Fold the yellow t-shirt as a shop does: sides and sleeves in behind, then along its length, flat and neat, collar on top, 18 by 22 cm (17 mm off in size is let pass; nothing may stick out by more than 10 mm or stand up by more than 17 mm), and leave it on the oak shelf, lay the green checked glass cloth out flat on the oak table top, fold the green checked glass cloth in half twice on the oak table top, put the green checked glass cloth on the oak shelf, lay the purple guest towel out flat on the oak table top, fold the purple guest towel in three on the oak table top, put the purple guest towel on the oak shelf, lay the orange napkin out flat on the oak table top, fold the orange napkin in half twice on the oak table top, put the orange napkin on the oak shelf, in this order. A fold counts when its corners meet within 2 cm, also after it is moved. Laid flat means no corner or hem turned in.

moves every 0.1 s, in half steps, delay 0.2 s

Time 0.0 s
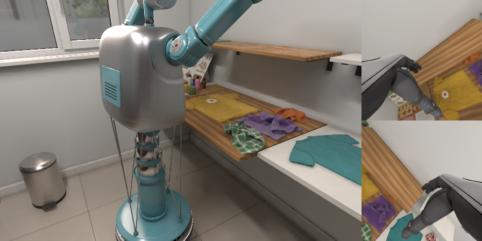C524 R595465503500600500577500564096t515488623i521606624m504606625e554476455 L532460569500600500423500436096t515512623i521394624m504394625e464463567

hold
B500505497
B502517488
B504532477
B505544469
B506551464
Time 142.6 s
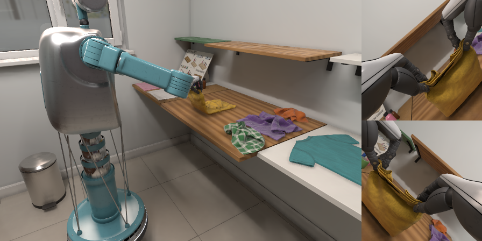C524 R521594565541581543555441559000t515538626i522552626m504551627e495555458 L503595595558581513421559482000t513462625i522451625m503450625e399554627

hold
hold
hold
hold
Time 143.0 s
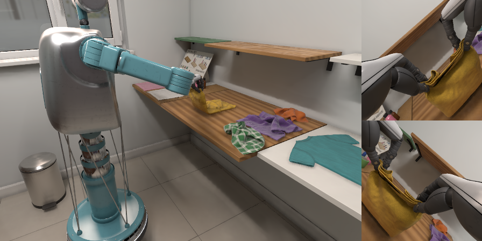C524 R522593565539582542556442560000t515538626i522552626m504551627e495553459 L505593595556582513420558482000t513462625i522451625m503450625e400552627

L499500502
hold
B501500500
B509500500
B523500499
B537500499
B548500499
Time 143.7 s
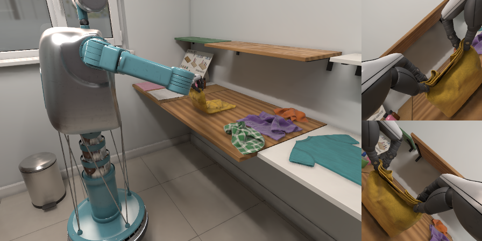C524 R522593566539582542556442560000t515538626i522552626m504551627e496553459 L505593596556582513421558482000t513462625i522451625m503450625e401553628

B554500499
B555500498
B549500498
B539500499
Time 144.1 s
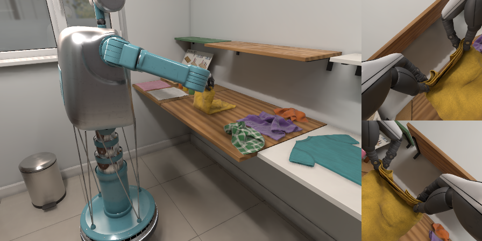C524 R540593575539582542556442559000t515538626i522552626m504551627e513553469 L523593606556582513420558482000t513462625i522451625m503450625e419553638

B525500500
B510500500
hold
hold
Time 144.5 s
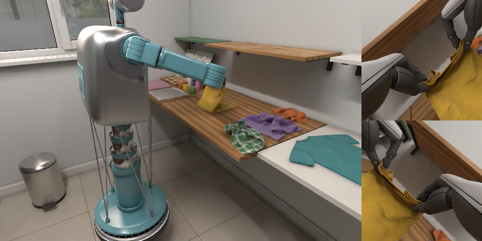C524 R557594584539582542556443559000t515538626i522552626m504551627e529553477 L540594614556582512420557482000t513462625i522451625m503450625e435552647

hold
hold
hold
hold
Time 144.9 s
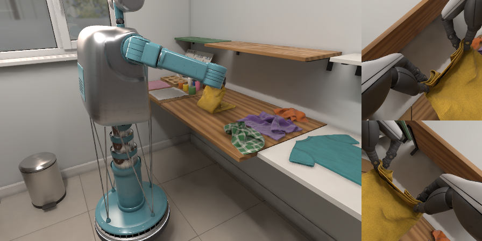C524 R556593584539582542556442559000t515538626i522552626m504551627e529553477 L539593614556582512420558482000t513462625i522451625m503450625e435552646

hold
hold
hold
hold
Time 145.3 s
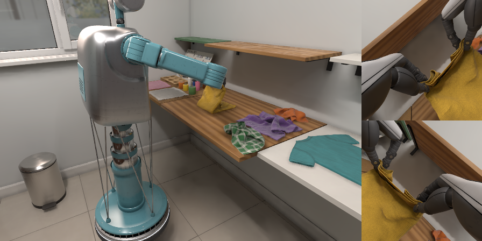C524 R556593584539582542556442559000t515538626i522552626m504551627e529553477 L539593614556582512420558482000t513462625i522451625m503450625e435553647

R497500498 L497500498
R495500497 L495500497 B502500500
R491500495 L491500495 B505500500
R488500493 L488500493 B508500500
R484502491 L484502491 B510500500
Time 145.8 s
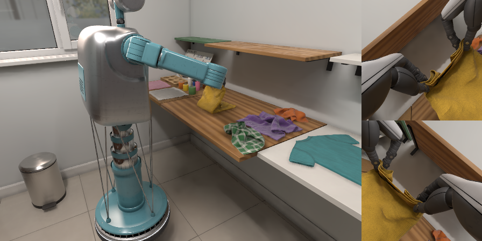C524 R556593584539582542556442559000t515538626i522552626m504551627e529553477 L539593614556582512420558482000t513462625i522451625m503450625e435553647

R481502489 L481500489 B511500500
R477500487 L479500488 B512500500
R477500485 L476500489 B513500500
R477500485 L476500486 B514500500
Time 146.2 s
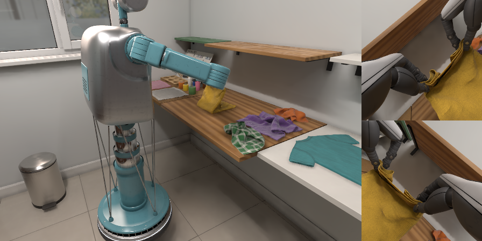C524 R556593584539582542556442559000t515538626i522552626m504551627e532554477 L539593614556582512420558482000t513462625i522451625m503450625e437553649

R474500485 L474500485 B515500500
R472500484e499500490 L472500484e491500504 B515500500
R472500484e499498490 L472500484e493498505 B515500500
R474500485e499500490 L472500484 B515500500
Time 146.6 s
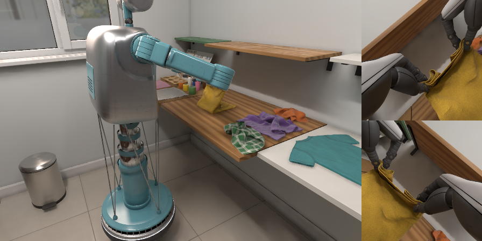C524 R556593584540582542556442559000t515538626i522552626m504551627e537555478 L539593614556582512420558482000t513462625i522451625m503450625e440555653

R474502485 L474500485 B515500500
R476500486 L476500486 B514500500
R477500487 L477502487 B513500500
R479500488 L477500487 B512500500
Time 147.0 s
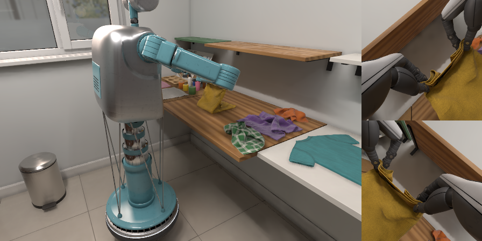C524 R556593584539582542556442559000t515538626i522552626m504551627e542556479 L539593614556582512420558482000t513462625i522451625m503450625e444555657

R481500489 L480500491 B511500500
R484500491 L485500494 B509500500
R488500493 L488500493 B507500500
R491500495 L491500495 B504500500
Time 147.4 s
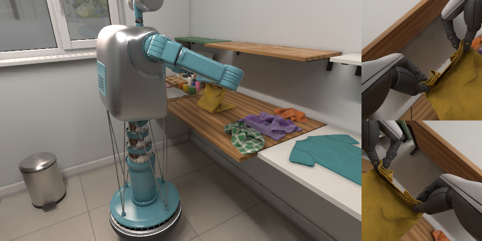C524 R556593584539582542556442559000t515538626i522552626m504551627e546557480 L539593614556582512420558482000t513462625i522451625m503450625e447556660

R495500497 L495500497 B502500500
hold
hold
hold
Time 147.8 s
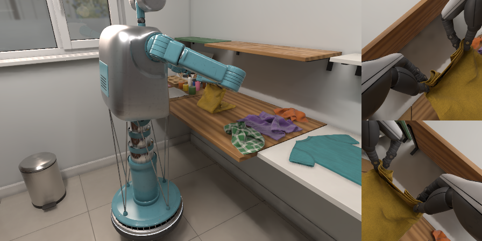C524 R556593584539582542556442559000t515538626i522552626m504551627e548557480 L539593614556582512420558482000t513462625i522451625m503450625e448557661

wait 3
R502502501499500502500 L502502501499500502500
R505504503496500503500 L505504503500500504500
R511510509493500505500 L511510509498500508500
R518516513491500509500 L518516513498500512500
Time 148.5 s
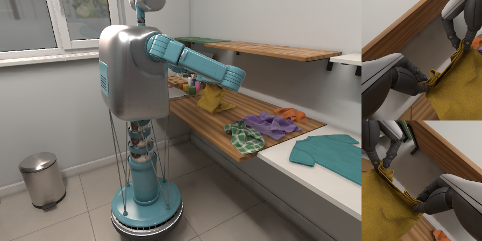C524 R556594584539582542557443560000t515538626i522552626m504551627e548557480 L540594614556582512420557482000t513462625i522451625m503450625e448557661

R525520516489500512500 L522522517497500517500
R526522519486500513500 L527522517496500519500
R528524520486500513500 L527524517495500518500
R529524518486500513500 L528526520496500519500
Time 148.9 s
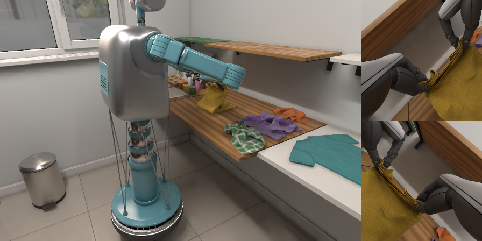C524 R560598587533588535560452563000t515538626i522552626m504551627e549556483 L543598617547588511414548481000t513462625i522451625m503450625e450555661

R528526520485500514500e508480530 L528526520495500520500
R528526520485500514500e509478533 L527526517495500520500
R527526517486498513500 L526524519496498519500
R525526516486498513500 L525526516496500519500e529482489
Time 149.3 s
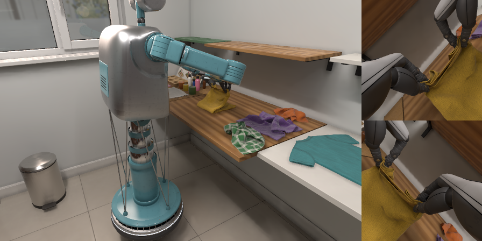C524 R566603591524594525565465568000t515538626i522552626m504551627e550553490 L549603621534594507408535479000t513461625i522451625m503450625e455553660

R526524515486500513500 L525524516496500519500
R523526515486500513500 L523526515496500519500
R523528515486500513500 L523528513496500519500
R523528513486500513500 L523528513496500519500
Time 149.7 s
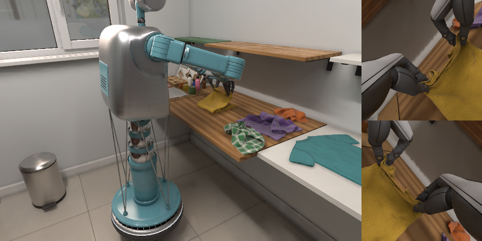C524 R571609594514598515567479571000t515538626i522552626m504551627e551550497 L554609624520598505405521478000t513461625i522451625m503450625e461549657

R523526513486500513500 L523528513496500519500
R523526513486500513500 L523526513496500519500
R523528513487500511500 L523526513496500516500
R521528512487500511500 L521526512496500516500
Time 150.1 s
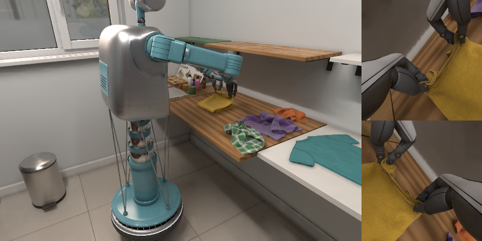C524 R575615597505600505568493573000t515538626i522552626m504551627e551549505 L558615627506600502403507478000t513461625i522451625m503450625e467548653

R517526510490500510500 L516526512498500515500
R514524508491500509500 L514524508498500512500
R510522506492500507500 L510524506499500511500
R509520505492500507500 L509522505500500509500
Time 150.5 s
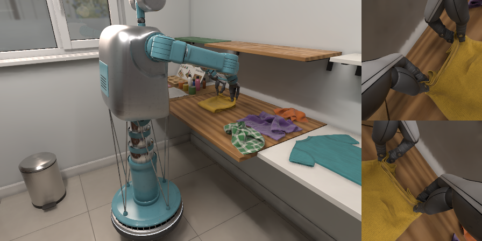C524 R579621599496600497568505573000t515538626i522552626m504551627e549549514 L562621629495600499403495478000t513461625i522450625m503450625e474548646

R509520505493500505500 L509520505498500508500
R507516504495500504500 L507516504499500506500
R503512502496500503500 L505510503500500504500
R502506501 L503506504
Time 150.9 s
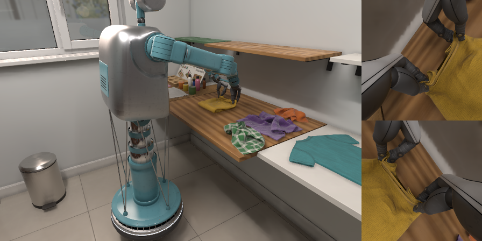C524 R581625600492599491568512573000t515538626i522552626m504551627e545551521 L564625630488599497403488478000t513461625i522451625m503450625e478551640

hold
hold
hold
hold
hold
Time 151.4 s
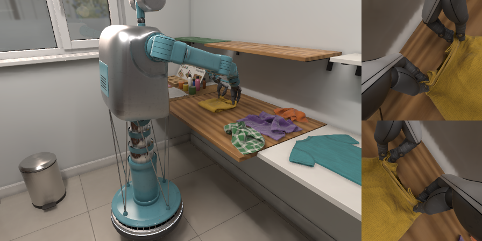C524 R581627600491599490568514572000t515538626i522552626m504551627e544552523 L564627630487599497403487478000t513461625i522450625m503450625e479552638

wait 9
L500502500499500502500
hold
hold
hold
Li495527485
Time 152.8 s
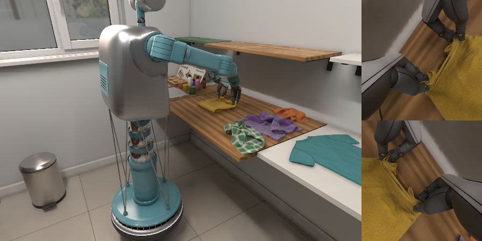C524 R581627600491599490568514572000t515538626i522552626m504551627e544552523 L564627630486599497404486478000t513461625i522450626m503450625e479552638

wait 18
R501502498
R501504498 L500504500
R500508500 L500506500
L500506500
R500502500
hold
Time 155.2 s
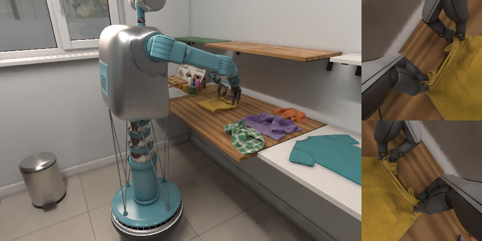C524 R581627600491599490568514572000t515538626i522552626m504551627e544553523 L564627630486599497404486478000t513461625i522450625m503450625e480552637

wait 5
Lt507459478
Rt504535483i498481490m501488492 Lt506467484i496520490m502508495
Rt502513494i499497497m500502497 Lt504488494i498502497m501496498
Rt500493498i500514501m498514500 Lt502508499i499487501m501486500
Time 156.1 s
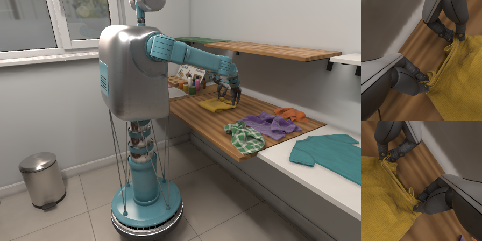C524 R581628600491599490568514572000t515538626i522552626m505551627e544553523 L564628630486599497404486478000t513461625i522450626m503450625e480552637

Rt500488499i501516501m497512500 Lt502513499i499487499m501485500
Rt500485499i500513499m497512498 Lt502515500i499484499m501486501
Rt500491500i500505499m499505498 Lt501509501i500491500m500494501
Rt500497500i500500499m499501499 Lt500502500i500496500m500499500
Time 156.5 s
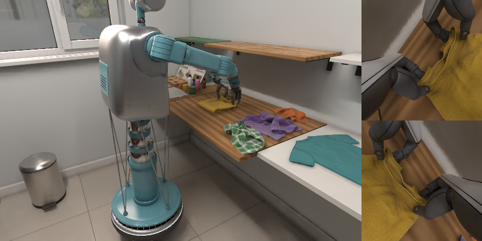C524 R581628600491599490568514572017t515532624i521565626m505564627e544553523 L564628630486599497404486478016t515469624i521439625m504436625e480552637

Rt500501500 Li500501500
Rt500503500m501500500 Lt500499500i500502500m500501500
Rt500507499i500497499m500499499 Lt500497500i500501500
Rt501511498i500495499m500498499 Lt500492499i500503500m500502500
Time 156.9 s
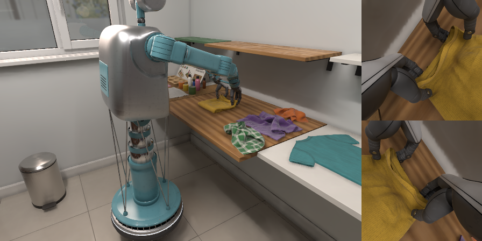C524 R581628600491599490568514572025t515527624i521567625m504566625e544553523 L564628630486599497404486478025t515473624i521433625m504433625e480552637

Ri500495499 Lt501487497i500506498m500503499
Rt499495501i500502501m500501501 Li500506498m500504498
Rt499491502 Lt500506501i500498500m500499500
Rm500501501 Li500495502
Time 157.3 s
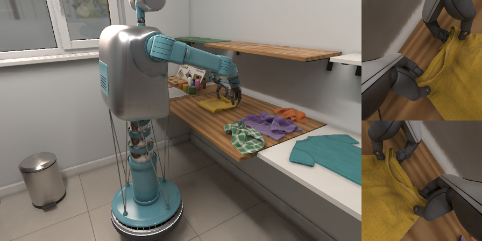C524 R581628600491599490568514572012t516537622i521562624m504565624e544553523 L564628630486599497404486478012t516464622i521437624m504435625e480552637

hold
hold
hold
hold
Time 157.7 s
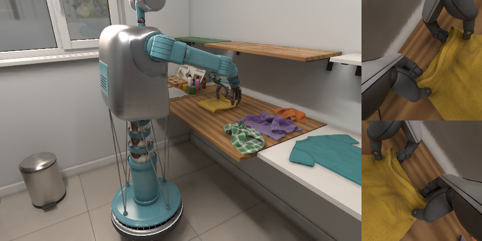C524 R581628600491599490568514572024t515527624i521566625m504566625e544553523 L564628630486599497404486478023t515472624i521433626m504434625e480552637

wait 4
R502500501 L500500500501500498500
R505500503503500499500 L503500502502500497500
R509500505505500496500 L506500506501500494500
R513500505506500494500 L511500509500500491500
R514500508508500493500 L515498511501500489500
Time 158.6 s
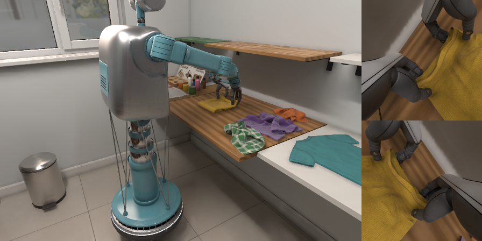C524 R582628601491599491568512573024t515527624i521566625m504566625e544553524 L565628630488599498403488478023t515472624i521433626m504434625e479552637

R516498509509500491500 L516498509502500488500e502496501
R517498507509500491500 L517500510504500489500e501498498
R517498507509500491500 L517498510504500489500e498502499
R515494506509500491500e505494496 L513492510502500488500e496500507
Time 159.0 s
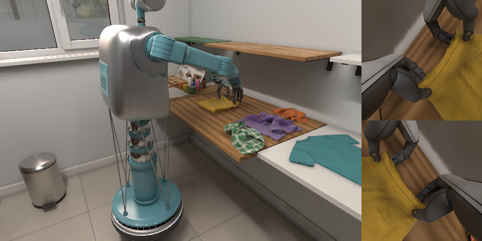C524 R585627603497600497568504573024t515527624i521566625m504566625e543553523 L568627632496600499403496478023t515472624i521433626m504434625e479552638

R513484505509500491500 L509484508502500488500
R508474502507500492500 L504474505501500489500
R502468497506500494500 L499468502503500490500
R497464489506500494500 L488464505502500492500
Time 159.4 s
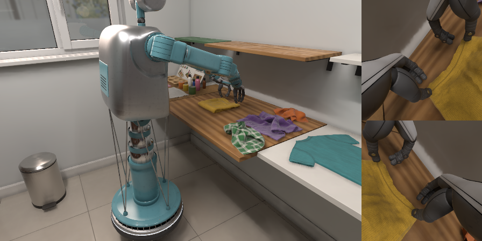C524 R589625604503600504568495573024t515527624i521566625m504566625e544553522 L571625634504600501403505478023t515472624i521433626m504434625e478552639

R492464477507498495500 L476464505501502494500
R486466464505496496500 L461466508501504494500
R482470451504494497500 L449470508500506496500
R479474444503494499500 L439474511499508497500
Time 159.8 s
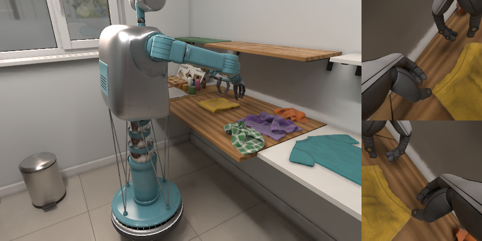C524 R588617601508599508567489573024t515527624i521566625m504566625e548550514 L568617635510599503403511479023t515472624i521433626m504434625e474549646

R477474439503494499500 L436474512499508497500
R477474439503492499500 L434474511499506497500e440480546
R477474439501492498500 L434474511501506498500e440478542
R477474439501492498500e502478428 L434474511501508498500e437480538
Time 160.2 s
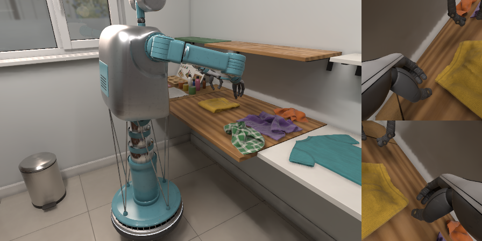C524 R583611589509599511564486576024t515527624i521566625m504566625e552547498 L555612638514599502402514484023t515472624i521433626m504434625e461546658

R477476439503492499500e498478430 L436476512499508497500e436482533
R479478444503494499500 L441476511499508497500
R483480453501494498500 L449480508501506498500
R488486468 L467488506
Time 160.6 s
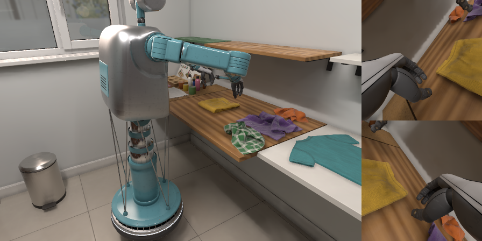C524 R578606576510599513559483579024t515527624i521566625m504566625e553543482 L541606640516599502402516489023t515472624i521433626m504434625e448542666

R494492483500498500500 L482494504500502500500
R498498492 L493498501
hold
R500500500
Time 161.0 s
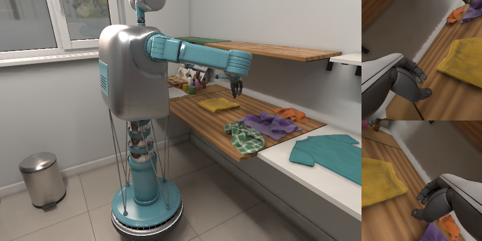C524 R576603570510598514557483580024t515527624i521566625m504566625e551541473 L535603641517598502402517492023t515472624i521433626m504434625e440540669

hold
Rt500498500i500502500m500502500
R498502503500502500500t500492500i500508500m500508500 L499498502
R496502507500506500500t500487500i500513500m500513500 L496498503
R492504514501514503500t500483500i500516500m500517500 L489498503
R488508521500522504500t500482500i500517500m500518500 L484498505500498500500
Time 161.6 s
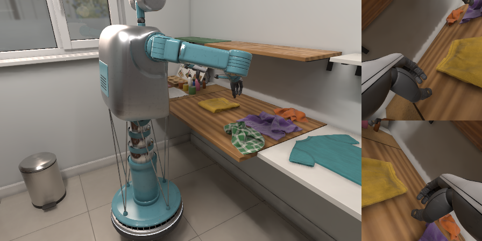C524 R576603570510598514557483580029t515525624i521569625m504569625e551541473 L535603641517599502402517492023t515472624i521433626m504434625e439540669

R485512526498526503500t500481500i500518500m500518500 L480496507
R486512529498528503500t500483500i500518500m500518500 L477496508500498500500
R485512531498530503500t500487500 L475496507500498500500
R482512531500532504500e503516557 L475496507
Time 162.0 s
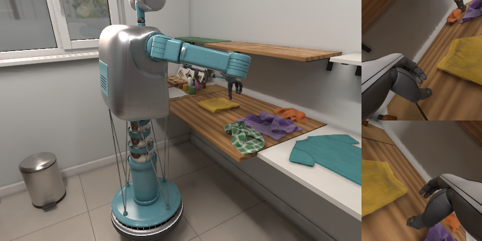C524 R574605574510599512568484571071t515504625i521590626m504591626e552544479 L532603642517599502402517491023t515472624i521433626m504434625e436539670

R482512531500532504500 L477496508500498500500
R485512531498532503500 L476496510
R483514530498530503500 L477496508500498500500
R483512530498530503500 L477498508500498500500
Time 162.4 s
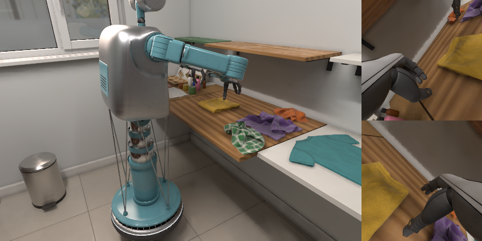C524 R570607580509599509584487554096t515491624i521602625m504602626e552548490 L527602644517598502402517489023t515472624i521433626m504434625e431539671

R485512531498532503500 L475498507500498500500
R485514531498532503500 L475496507500498500500
R485512531498530503500 L476496510499496502500
R485512531500530504500 L476496510
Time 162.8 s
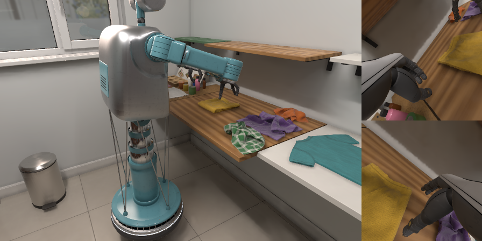C524 R567610586508600506594491533096t515491624i521602625m504602626e550553503 L521601646517598503402518488023t515472624i521433626m504434625e425538672

R485512531500530504500e477508561 L477494508500498500500
R483512530498530503500 L477496508
R483512530498532503500 L475496507500498500500
R483514530498532503500 L475496507
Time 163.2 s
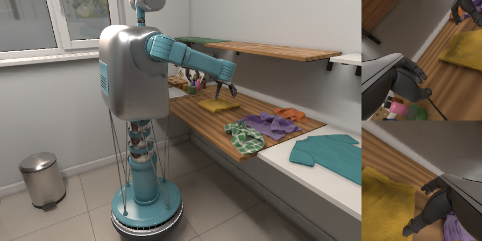C524 R564613593505600504599494511096t515491624i521602625m504602626e545556516 L516600647517599503402517486023t515472624i521433626m504434625e420537672

R485512531498530503500 L477496508500498500500
R485512531500530504500 L477496508
R485512531500530504500 L477496508500498500500
R485516526498526503500 L478496506
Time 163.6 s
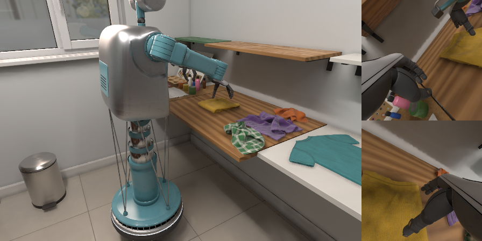C524 R560616599503600501599497487096t515491624i521602625m504603626e538558529 L511599649517598503403517485023t515472624i521433626m504434625e414536672

R489520519499520502500 L482498508500498500500
R493524512500514500500 L485498506
R497526505 L489500503
R499524502 L493500501
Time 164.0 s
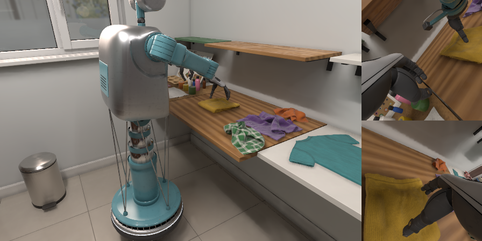C524 R557619605500600500595500468096t515491624i521602625m504603626e529559540 L507598651517598503403517483023t515472624i521433626m504434625e409536672

R500516500 L495500502
R500510500
hold
hold
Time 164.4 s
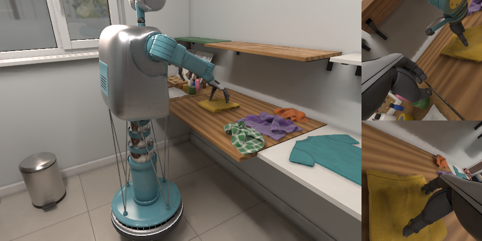C524 R557624605500600500594500466096t515491624i521602625m504603626e526560543 L505598651517598503403517483023t515472624i521433626m504434625e407535671

hold
R500502500
hold
R499508502
R499512502
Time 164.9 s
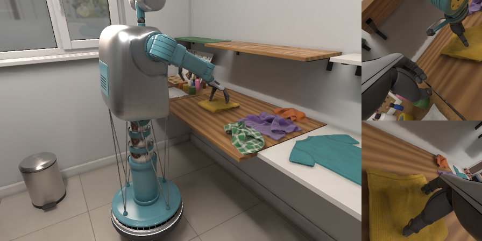C524 R557625605500600500594500466096t515491624i521602625m504603626e525561543 L505598651517598503403517483023t515472624i521433626m504434625e407535671

R500514500
R501516498
R500518500
R500516500
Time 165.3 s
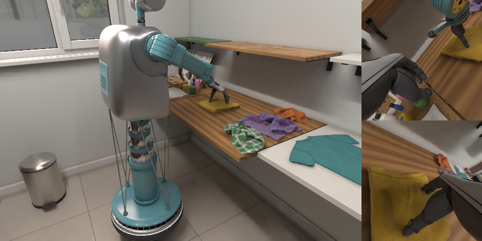C524 R557627606500600500594500466096t515491624i521602625m504603626e524561543 L505598651517598503403517483023t515472624i521433626m504434625e407535671

R500514500
R500514500
R500510500
R500508500
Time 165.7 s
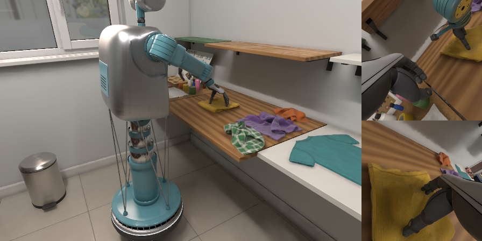C524 R557630605500600500594500466096t515491624i521602625m504603626e522563544 L505598651517598503403517483023t515472624i521433626m504434625e407535671

hold
hold
Rt501502501m501499500
hold
